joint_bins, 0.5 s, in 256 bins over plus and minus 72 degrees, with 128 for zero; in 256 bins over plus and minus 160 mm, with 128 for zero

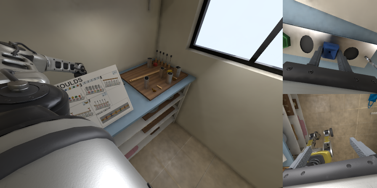R joints -4 131 43 130 -37 86 -124, 249 -205 405, 0 0 -100, 0 -100 0, 110. L joints 68 94 -108 66 -69 55 -127, 230 675 39, 0 0 -100, -100 4 0, 41. Torso joints 459. Base. Head 43 44. Camera 100 56 536, 53 49 -69, 68 -73 0

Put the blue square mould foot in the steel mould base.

128 128 128 128 128 128 128 255 127 127 127 127 129 127 127 70 128 128 128 128 128 128
